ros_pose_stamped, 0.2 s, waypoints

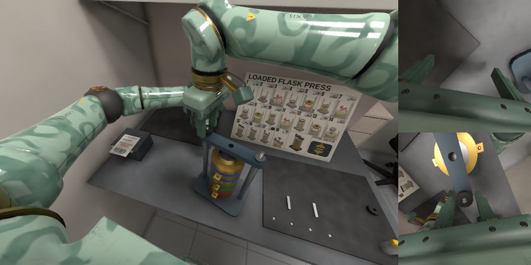R 396 120 275, 1 -1 -100, -97 25 -1, 40. L 542 193 63, 0 2 -100, -83 -55 -1, 110. Base. Camera 133 32 538, 64 27 -72, 39 -92 0
right_pose: {position: {x: 0.3959, y: 0.1199, z: 0.2753}, orientation: {x: -0.611, y: 0.791, z: -0.008, w: 0.001}}
right_gripper: {position: 0.0397}
left_pose: {position: {x: 0.5420, y: 0.1929, z: 0.0631}, orientation: {x: -0.881, y: 0.473, z: 0.003, w: 0.009}}
left_gripper: {position: 0.1099}
base: {forward: 0.0000, left: 0.0000, turn_left: 0.000}

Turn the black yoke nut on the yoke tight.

right_pose: {position: {x: 0.3957, y: 0.1198, z: 0.2751}, orientation: {x: -0.773, y: 0.635, z: -0.007, w: 0.002}}
left_pose: {position: {x: 0.5421, y: 0.1928, z: 0.0631}, orientation: {x: -0.881, y: 0.474, z: 0.002, w: 0.007}}
base: {forward: 0.0000, left: -0.0002, turn_left: 0.000}
